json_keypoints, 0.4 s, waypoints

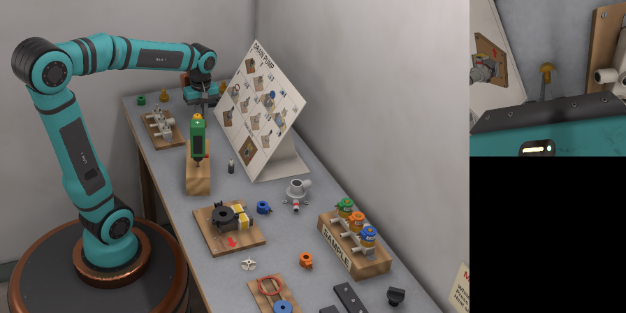R 474 -22 36, 0 0 -100, -92 40 0, 13. Camera -685 -1194 1112, 60 53 -60, 67 -74 2
{"arm": {"points": [473.7, -22.5, 156.2, 489.0, -28.8, 36.2, 458.9, -15.7, 36.2]}}

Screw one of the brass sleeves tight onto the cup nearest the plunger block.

{"arm": {"points": [470.6, -18.8, 191.2, 480.4, -21.5, 71.2, 460.8, -15.6, 71.2]}}
